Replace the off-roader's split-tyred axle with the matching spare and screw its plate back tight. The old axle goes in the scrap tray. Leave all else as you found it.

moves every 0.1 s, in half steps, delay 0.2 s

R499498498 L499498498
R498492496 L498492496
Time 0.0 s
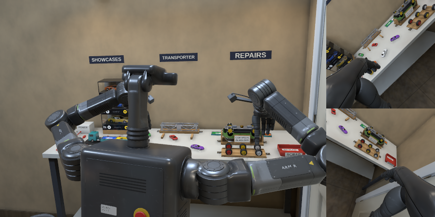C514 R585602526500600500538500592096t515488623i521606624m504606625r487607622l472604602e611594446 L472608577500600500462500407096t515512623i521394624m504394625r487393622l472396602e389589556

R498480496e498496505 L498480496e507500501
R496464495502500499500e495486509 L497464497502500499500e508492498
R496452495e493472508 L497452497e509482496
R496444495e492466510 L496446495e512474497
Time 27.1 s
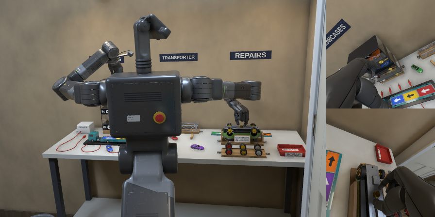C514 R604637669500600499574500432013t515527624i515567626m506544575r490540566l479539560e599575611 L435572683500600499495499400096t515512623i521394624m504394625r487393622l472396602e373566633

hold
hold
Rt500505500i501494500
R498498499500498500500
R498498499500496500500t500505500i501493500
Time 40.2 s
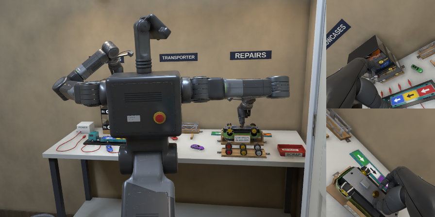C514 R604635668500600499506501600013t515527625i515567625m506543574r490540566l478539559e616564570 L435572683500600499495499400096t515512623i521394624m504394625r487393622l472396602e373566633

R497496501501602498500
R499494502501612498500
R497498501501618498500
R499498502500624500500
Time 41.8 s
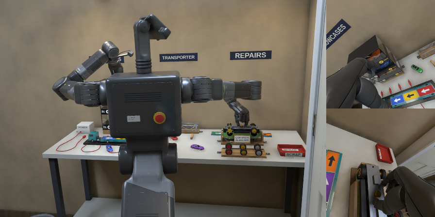C514 R604637669500600500573500432013t515527625i515567625m506544574r490540566l478539560e600575611 L435572683500600499495499400096t515512623i521394624m504394625r487393622l472396602e373567634

R496498498500498500500t500506500i501495500
hold
R496498498500496500500t500506500i500495500
R498498499500490500500t500502499i500499500
R499498497500478500500t500506498i500495498m500500499r500500499l501500499
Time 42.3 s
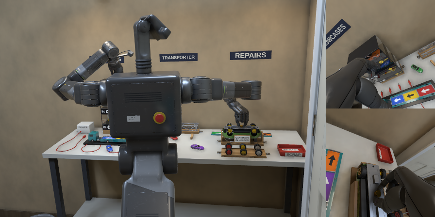C514 R604637669500600500574500433006t515532625i515563626m506544574r490540566l478539560e600575611 L435572683500600499495499400096t515512623i521394624m504394625r487393622l472396602e373567634

R499498497500464500500t501510497i502490497m500500497r500500497l501500497e514490480
R499496497500432500500t501512496i502487496
R501496498500404500500m500500497r500500497l501500497
R499496497500386500500t501512496m500500497r500500497l500500498e545476424
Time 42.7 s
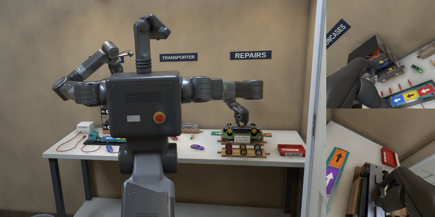C514 R604637669500600500585500448004t515534624i516562625m506544572r490540564l479539558e601574609 L435572683500600499495499400096t515512623i521394624m504394625r487393622l472396602e373566633

R499496497502382501500m500500497l500500498
R498496499502382501500m500500497r500500497l500500498
R498496499502382501500m500500497l500501498
R498496499500382500500m500500497r500501497l500501498
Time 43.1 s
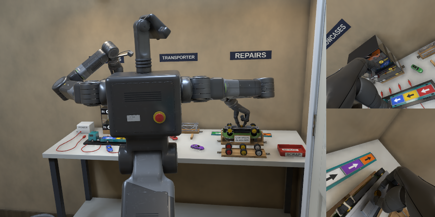C514 R604637669499600500598501522004t515533624i516561625m506544569r490540561l479540555e609570595 L435572683500600499495499400096t515512623i521394624m504394625r487393622l472396602e373566633

R498496499502384501500
R498496499502396501500m500500497r500501498l500501498
R498496499502410501500
R498498499502420501500
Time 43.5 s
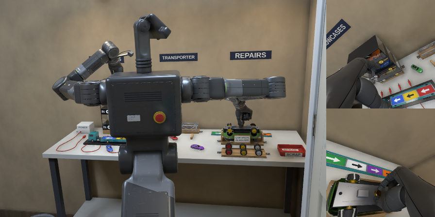C514 R604637669500600499553501585004t515534624i515561625m507544566r490541558l478541553e615566578 L436572683500600499495499400096t515512623i521394624m504394625r487393622l472396602e373566633

R498496499502428501500m500501498r500501499l500501499
R500496500502432501500
R500496500500434500500
R498498499501432498500
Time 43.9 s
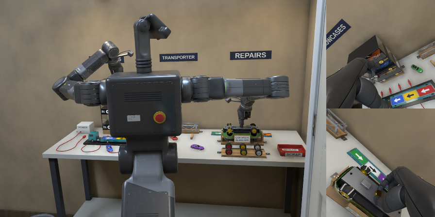C514 R604637669500600499496501600004t515534624i515561625m507545563r490542556l478542551e616565571 L435572683500600499495499400096t515512623i521394624m504394625r487393622l472396602e373566633

R498498499501430498500
R498496499500428500500e495506533
R498496499500424500500
R497496501500408500500
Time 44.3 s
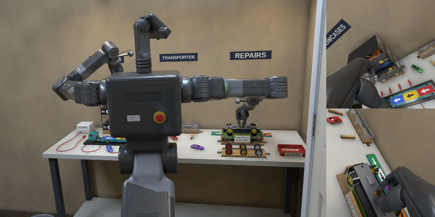C514 R604637669501600499457501590004t516534624i515561625m507545562r490542556l478542551e615565574 L435572683500600499495499400096t515512623i521394624m504394625r487393622l472396602e373566633

R497496501502392501500
R497496501502382501500
R496498498500382500500
R496498498498380499500t499512496r499501499
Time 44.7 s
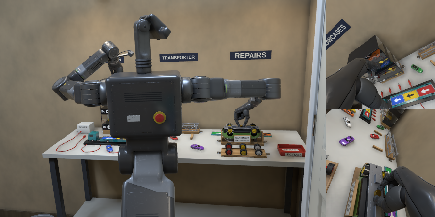C514 R604637669500600500411500546004t516534624i515561625m507545562r490542556l478542551e613569586 L436572683500600499495499400096t515512623i521394624m504394625r487393622l472396602e373566633

R496498498498390499500e431506618
R496496498498428499500
hold
hold
